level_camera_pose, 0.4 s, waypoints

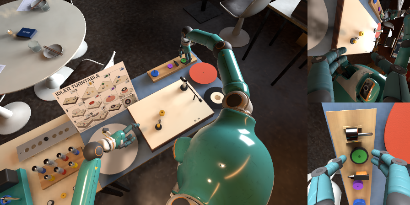R 179 1015 940, 2 100 -1, 50 -2 -86, 60, tips 0 -39 145, 12 38 147, -12 38 147. L -128 816 307, 52 64 56, 44 -76 48, 58, tips 0 39 146, 12 -37 147, -12 -37 147. Base. Camera 1063, -4 87 49, 100 4 0
R545754485502600499550498414060t500500500i500500500m500500500 L468704327552564556544424548058t500500500i500500500m500500500 B500500500

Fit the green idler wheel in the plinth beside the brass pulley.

R545755485502600499550498414045t500508500i500492500m500493500 L468704327553564556543423548059
